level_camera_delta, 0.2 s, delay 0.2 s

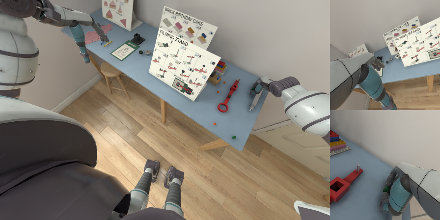R 636 675 460, -5 100 8, 54 -4 84, 11, tips 24 36 133, 26 81 135, 9 54 93. L -306 333 449, 0 100 0, -31 0 -95, 119, tips 21 14 152, 30 -130 154, 6 -130 154. Base. Camera 679, 0 91 41, 100 0 0

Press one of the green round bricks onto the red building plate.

R500507500500500500501t500500500i500500500m500500500 L500500500500500500500 B500500500
